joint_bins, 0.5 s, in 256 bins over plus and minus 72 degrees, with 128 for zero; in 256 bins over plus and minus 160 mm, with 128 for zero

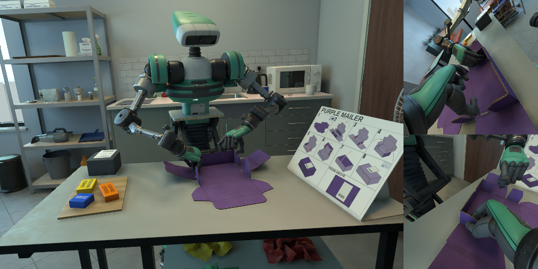R joints 35 35 -42 84 93 -93 -55, 358 -123 29, -48 2 -88, -7 100 7, 0, tips 17 45 122, 16 57 124, 4 56 124, -11 54 121, -28 56 109. L joints 32 44 -47 109 82 -55 -53, 411 45 73, 12 -21 -97, -3 98 -21, 30, tips 16 -16 107, 16 -78 107, 7 -43 74, -10 -40 66, -21 -39 60. Torso joints 283. Base. Camera 1439 -339 456, -94 24 -25, 26 97 -5

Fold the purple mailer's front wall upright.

128 128 128 128 128 128 128 0 127 127 128 128 126 127 128 128 128 128 128 128 128 128 128 106 137 150 120 174 128 63 80 128 128 128 128 128 128 128 128 128 128 128 128 128 128 128 128 128 128 128
